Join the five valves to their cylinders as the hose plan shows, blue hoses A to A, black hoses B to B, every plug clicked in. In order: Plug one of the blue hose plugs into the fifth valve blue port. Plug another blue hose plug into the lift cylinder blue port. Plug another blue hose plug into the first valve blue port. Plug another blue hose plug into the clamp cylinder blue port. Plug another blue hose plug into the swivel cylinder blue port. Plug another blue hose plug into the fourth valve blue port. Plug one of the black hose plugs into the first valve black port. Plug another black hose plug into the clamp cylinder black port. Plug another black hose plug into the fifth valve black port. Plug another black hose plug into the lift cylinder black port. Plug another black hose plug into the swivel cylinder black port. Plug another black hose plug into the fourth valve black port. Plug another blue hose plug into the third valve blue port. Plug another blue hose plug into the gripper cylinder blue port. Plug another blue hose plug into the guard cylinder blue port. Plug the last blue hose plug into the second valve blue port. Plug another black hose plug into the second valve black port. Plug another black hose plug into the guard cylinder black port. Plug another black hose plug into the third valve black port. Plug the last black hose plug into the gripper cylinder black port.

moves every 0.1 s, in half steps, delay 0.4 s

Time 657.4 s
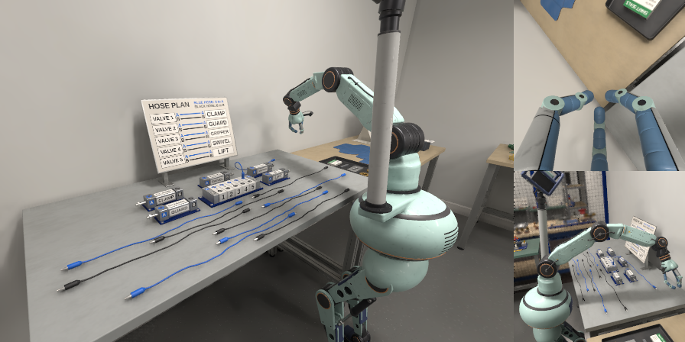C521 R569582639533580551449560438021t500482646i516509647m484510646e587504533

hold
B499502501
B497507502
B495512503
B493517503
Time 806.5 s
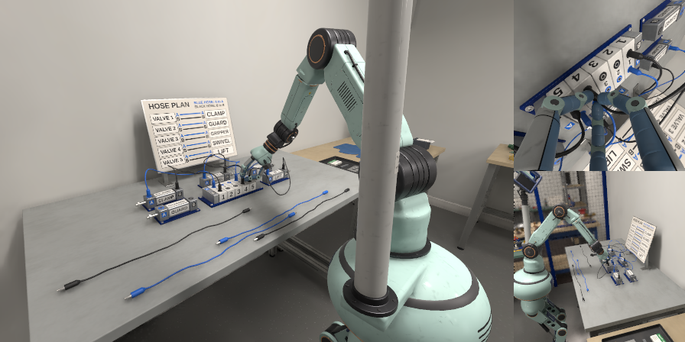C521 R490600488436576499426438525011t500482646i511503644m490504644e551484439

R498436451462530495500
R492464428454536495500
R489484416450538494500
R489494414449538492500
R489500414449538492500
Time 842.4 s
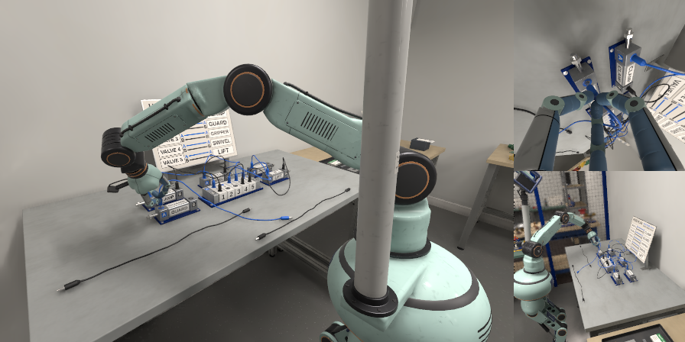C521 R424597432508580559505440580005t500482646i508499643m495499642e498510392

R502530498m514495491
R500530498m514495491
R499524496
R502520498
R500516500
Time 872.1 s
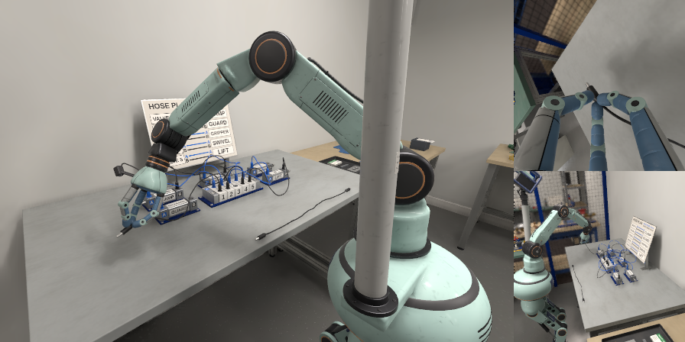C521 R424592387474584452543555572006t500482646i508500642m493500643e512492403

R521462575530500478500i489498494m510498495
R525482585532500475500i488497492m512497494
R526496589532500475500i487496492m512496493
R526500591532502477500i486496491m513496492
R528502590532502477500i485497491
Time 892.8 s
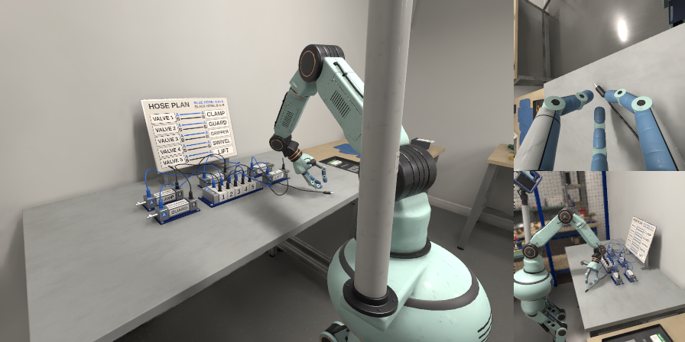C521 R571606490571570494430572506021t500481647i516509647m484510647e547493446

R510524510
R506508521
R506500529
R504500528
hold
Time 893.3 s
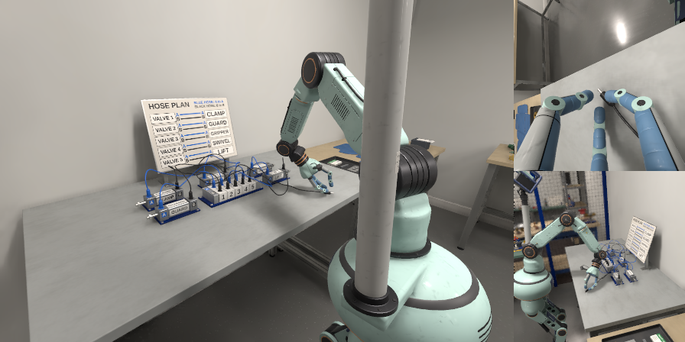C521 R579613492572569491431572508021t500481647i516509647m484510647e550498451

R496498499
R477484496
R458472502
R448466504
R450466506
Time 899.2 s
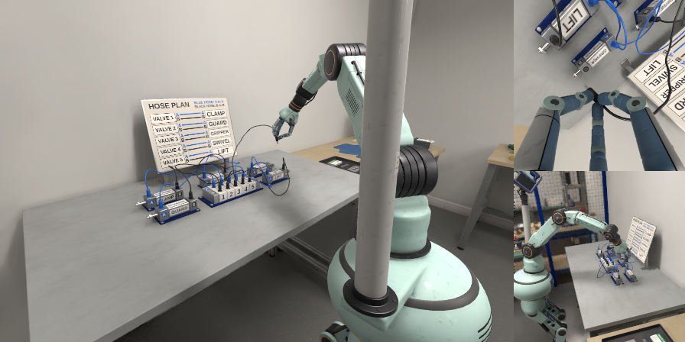C521 R525570549452585523425447539007t500482646i509501643m493501642e566493453

hold
R500504498
hold
hold
R500500500
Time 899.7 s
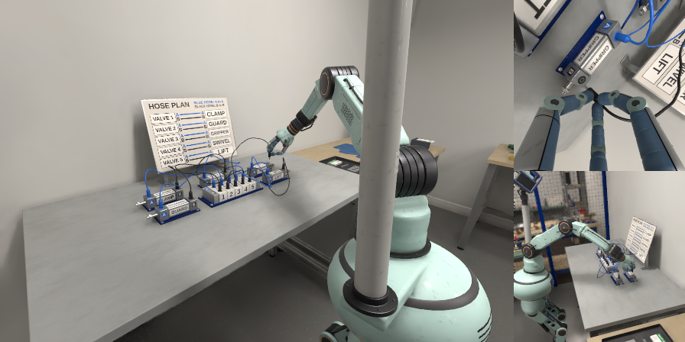C521 R520593555439575525437434542007t500482646i509501643m493501642e567506462

hold
hold
hold
R500506498502500502500
R497512496505500505500
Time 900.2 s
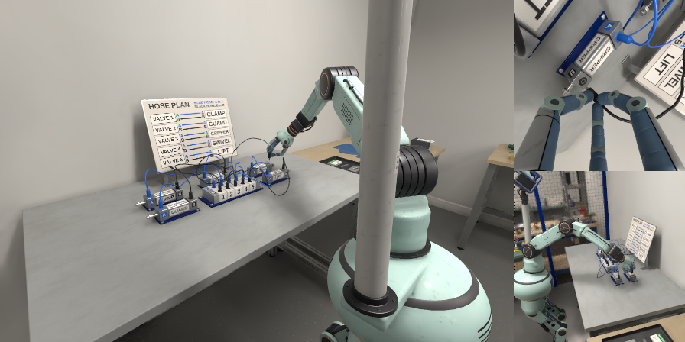C521 R520593554439575526437434542007t500482646i509501643m493501642e567506462

R497516496505500505500
R498516498505500505500
R495516505
R494516511
R495518507
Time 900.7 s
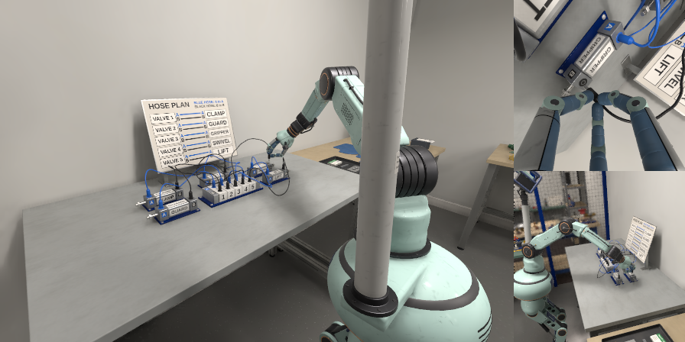C521 R519594554438573527438433541007t500482646i509501643m493501642e567506462

R500516500
R504520497500502500500
R504526499m511497493
R502528500m512496493
R502530498i491496495
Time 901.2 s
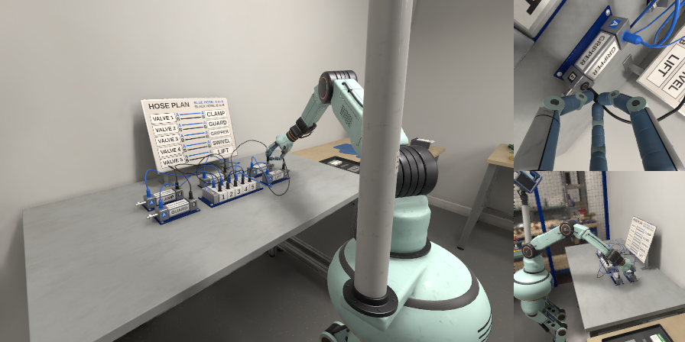C521 R518599555436571528440430539007t500482646i509501643m493502642e567509463

R502528498i491494495m511492492
R502526498i491495496m511493493
R502518498
R500514498
R496504501
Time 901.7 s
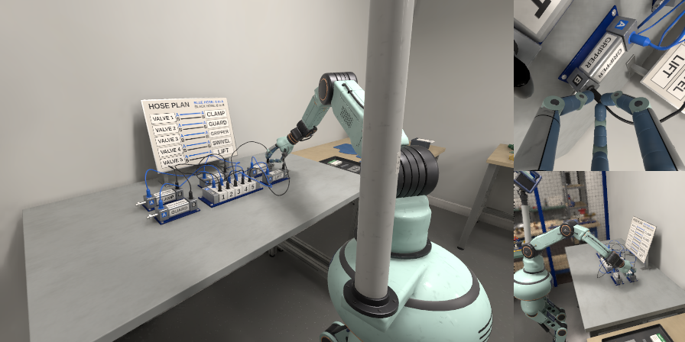C521 R519601555436571530441430539009t500482646i510505643m494506642e567511464

R492494502
R492492502m512493492
R494492501i491499497m513496492
R498492500m515498491
Ri491502497
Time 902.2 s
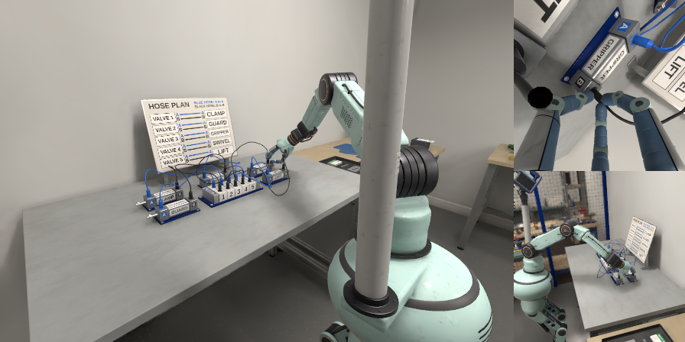C521 R519602555436571529441430539010t500482646i510506644m494506643e567511464

Ri489501495m515498490
Ri487500494m515498490
hold
R500502498
R500508500
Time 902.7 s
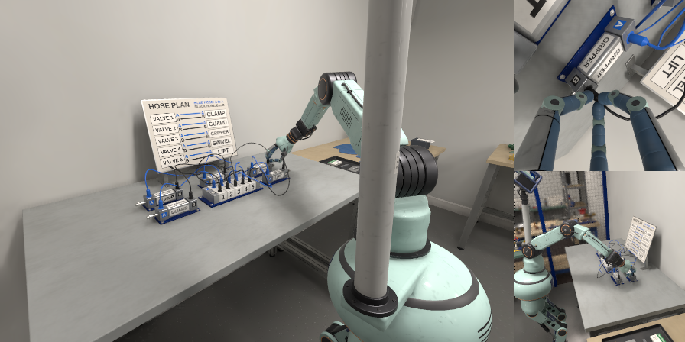C521 R518601555436571529440430540006t500482646i510501643m495502641e566510464

R500514500
R500518498
R498514498
R496506499i487497493m514495490
R496502501m514494490
hold
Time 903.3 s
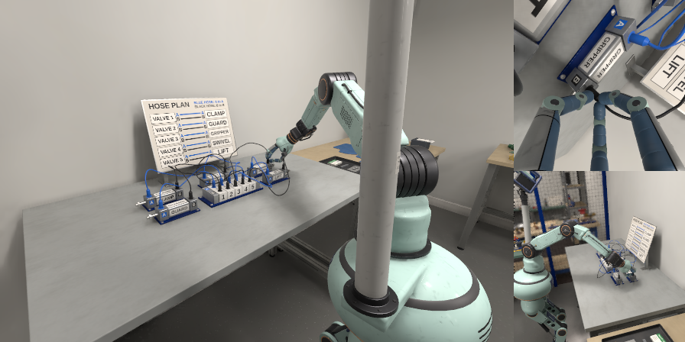C521 R519601555436571529440430539006t500482646i510502644m496503641e567510464

hold
hold
Rt500496501i503506502m497503502
Rt500483500i524518503m470518506
Rt500473500i538527502m454527504
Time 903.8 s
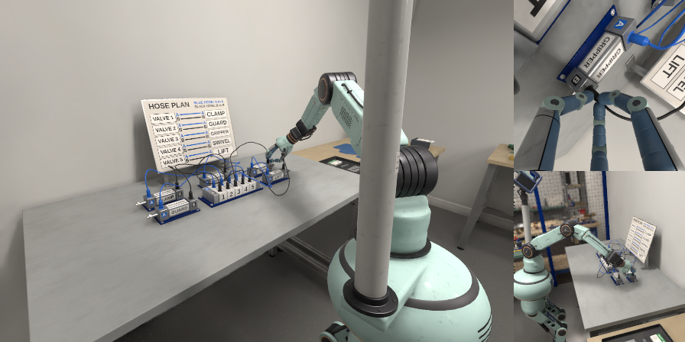C521 R518601555436571529440430539006t500482646i510502643m496502641e566510464

Ri531520501m458524502
Rt500483501i513507500m484509500
Rt500484501i500499500m502499500
R504504497t500483502m508496501
R520476490t500481502i497498500
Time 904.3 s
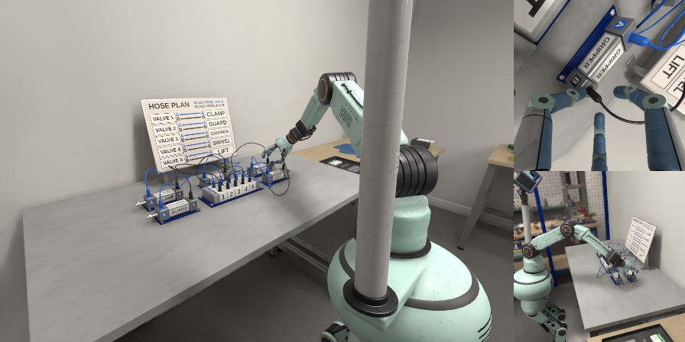C521 R518601555436571529440430539060t500468645i535521647m465521647e566510464

R539444482m503498500
R538412484t500501500
R524404487497498496500t500507500
R514404487495498493500t500507500
R511406482494500489500t500504500
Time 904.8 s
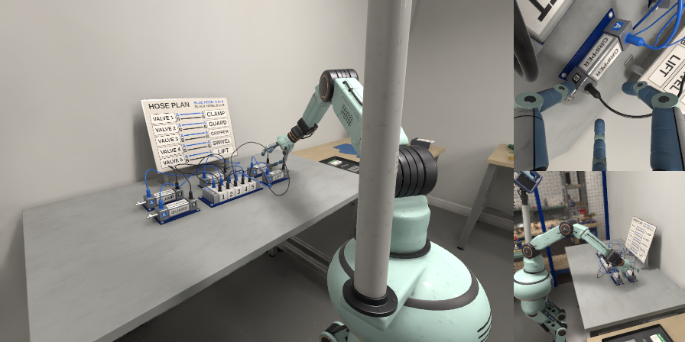C521 R521597554436571529440430540079t500449647i540523646m461523647e567508463

R519418462493500487500
R529436439493500487500
R538456423493500487500
R542476416493500487500
R544486414493498487500
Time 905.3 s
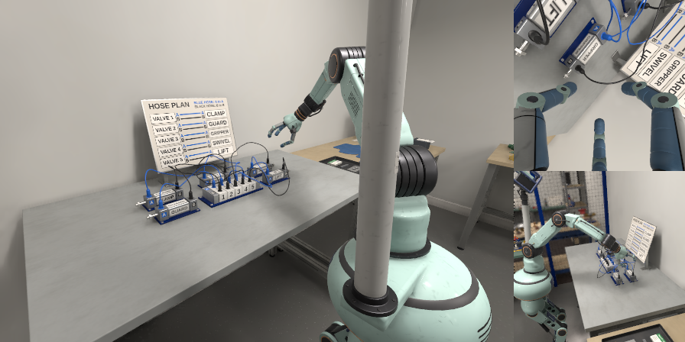C521 R527572549440576527436435541074t500454647i539522646m461523647e570493453

R544488412493498487500
R544488412493500487500
R546490411493500485500
R546490411493498487500
R542490414494498489500
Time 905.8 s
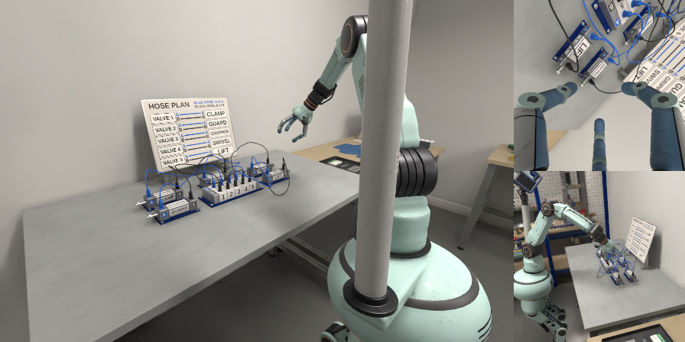C521 R538563528449583523429445544074t500455647i539522646m461523647e572476436

R526494446495500493500
R511500482
hold
hold
hold
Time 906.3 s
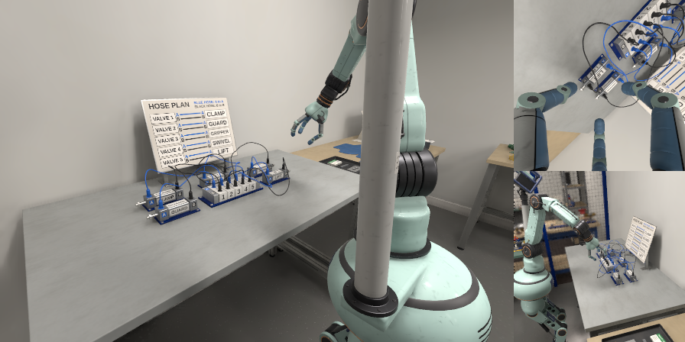C521 R550560504458589520424454547074t500455647i539522646m461523647e573465416

R500500498
hold
hold
hold
hold
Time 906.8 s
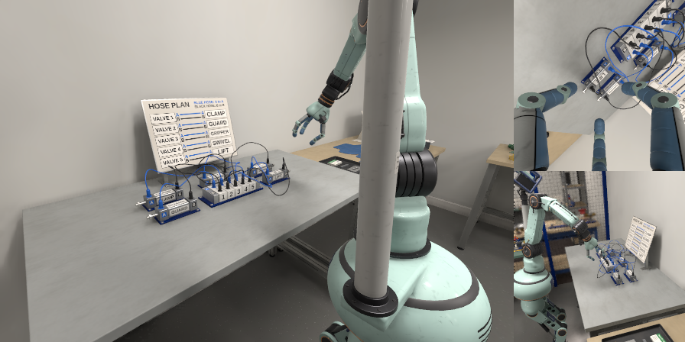C521 R550560504459589518424455547074t500455647i539522646m461523647e574464415

hold
hold
hold
hold
hold
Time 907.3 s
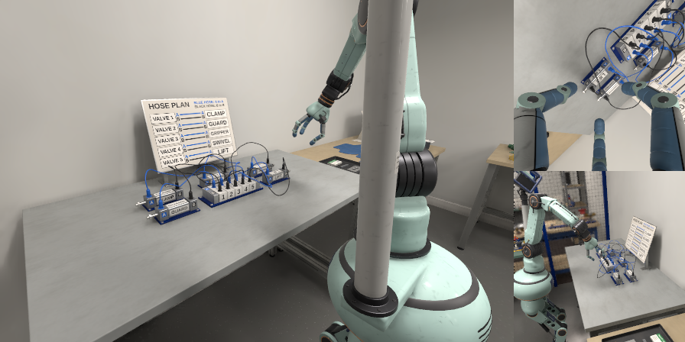C521 R550560504459589518424455547074t500455647i539522646m461523647e574464415

hold
hold
hold
hold
hold
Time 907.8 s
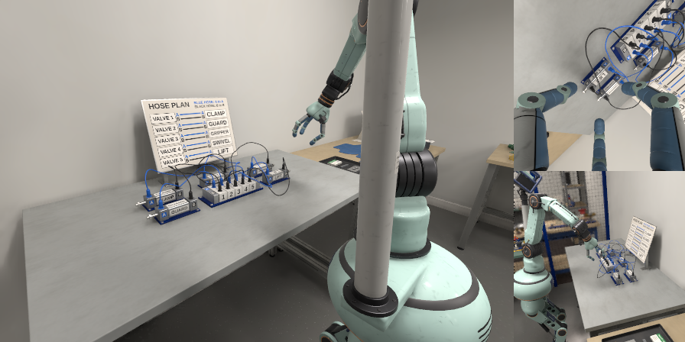C521 R550560504459589518424455547074t500455647i539522646m461523647e574464415

done
